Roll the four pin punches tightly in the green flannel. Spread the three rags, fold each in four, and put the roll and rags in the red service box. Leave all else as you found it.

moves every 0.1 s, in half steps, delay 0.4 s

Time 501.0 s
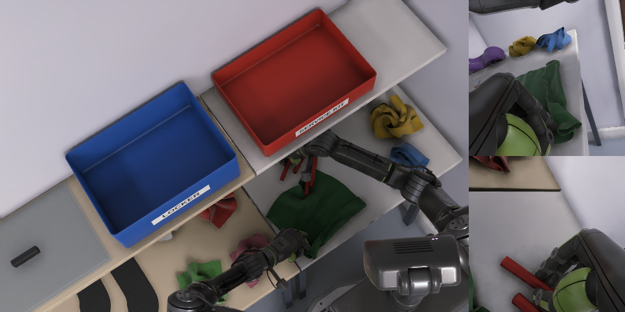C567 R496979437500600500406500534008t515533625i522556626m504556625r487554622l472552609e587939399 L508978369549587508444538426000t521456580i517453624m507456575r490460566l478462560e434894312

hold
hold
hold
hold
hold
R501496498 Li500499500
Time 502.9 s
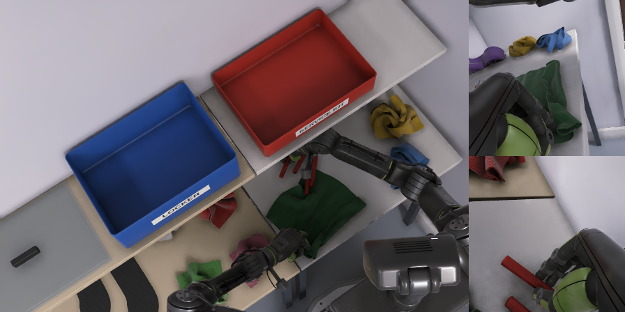C567 R495973437500600500406500534007t515534624i521556627m504556626r488553621l472552609e587938401 L508978369549587508444538426000t521456580i517452624m507456575r490460566l478462560e434893311

R503498499t501518494i499486494
hold
hold
R503496499
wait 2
R507488488
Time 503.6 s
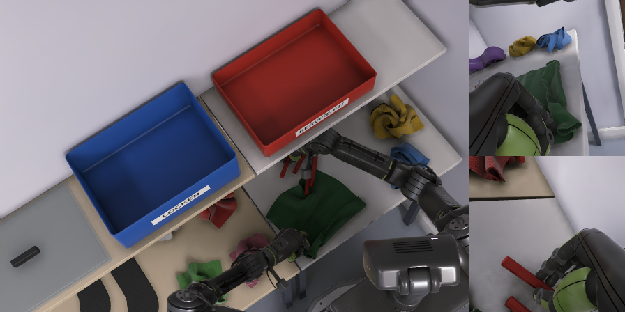C567 R495973437499600500406500534007t514534624i520556626m504556626r488553621l472552609e587938401 L508978369549587508444538426000t521456580i517452624m507456575r490460566l478462560e434893311

R515480474
R523476458500502500500
R531478444
R532482438501502498500
R530488434
R530496434498502499500
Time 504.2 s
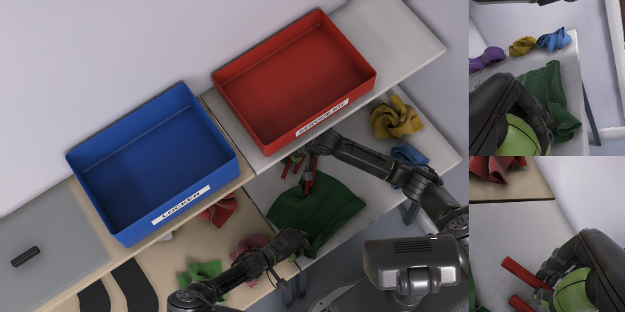C567 R497971434499600500406499534007t514534624i520556626m504556626r488553621l472552609e589938400 L508978369549587508444538426000t521456580i517452624m507456575r490460566l478462560e434893311

R531500432498502499500t503518494
R532502431500502500500
R531504432500502500500
R528506438 Li500500499
R524508445498502499500
